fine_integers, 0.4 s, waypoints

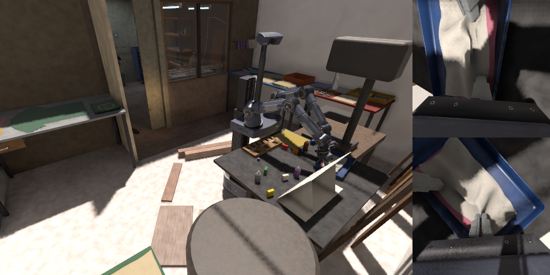R 689 -101 833, 27 29 -92, 82 -56 6, 3. L 659 25 825, 39 0 -92, -92 -1 -39, 0. Base. Camera 989 -1538 1759, -64 58 -51, 67 74 0
68880,-10087,83331,-26023,-13971,-5775,288,65857,2507,82499,-20131,19908,-4069,0,0,0,0

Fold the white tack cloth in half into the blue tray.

68901,-10492,84463,-25700,-14473,-5733,476,65868,2523,82469,-20134,19908,-4071,43,-15,-12,1
